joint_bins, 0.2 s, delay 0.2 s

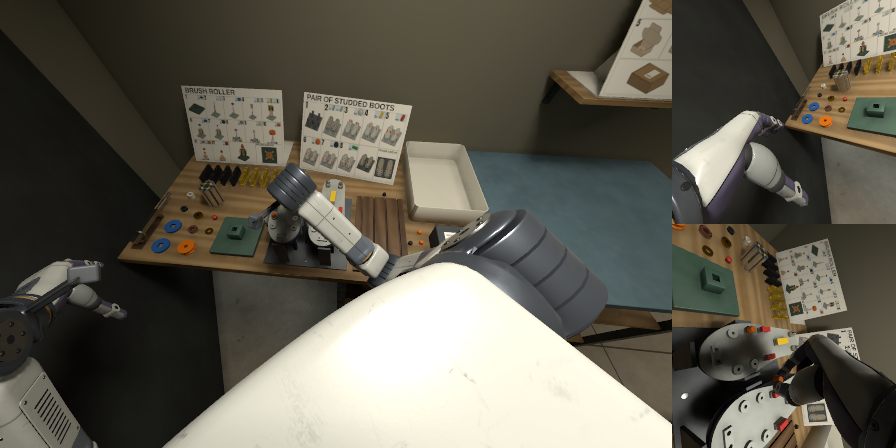R joints 16 11 -17 125 -14 -107 7, 489 -234 181, -3 -35 -94, 100 -6 -1, 1, tips 15 35 124, 16 56 126, 6 45 63, -10 42 56, -22 42 51. L joints 19 18 -10 135 12 -102 28, 497 198 253, 18 -9 -98, -98 -8 -18, 96, tips 15 12 123, 21 -106 124, 4 -106 125, -13 -107 122, -28 -104 102. Torso joints 818. Base. Head -40 54. Camera 106 -46 672, 45 -37 -81, -64 -77 0

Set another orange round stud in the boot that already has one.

126 129 126 123 130 136 127 0 128 128 128 128 128 128 128 128 128 128 128 128 128 128 128 128 128 128 128 128 128 128 255 128 128 128 128 128 128 128 128 128 128 128 128 128 128 128 128 128 128 128 128 128
